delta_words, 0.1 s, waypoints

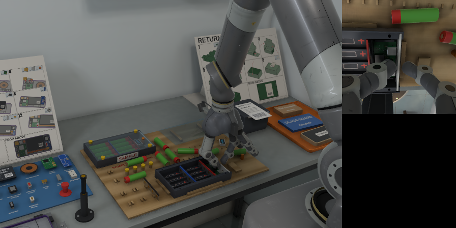R 195 672 999, 10 99 5, 85 -11 52, 8, tips 0 -17 176, 30 102 173, 0 15 178, -30 109 170. Camera 720, 3 47 88, 100 -7 0

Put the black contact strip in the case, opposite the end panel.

R open 3t500500500i500514490m500501500r500511492
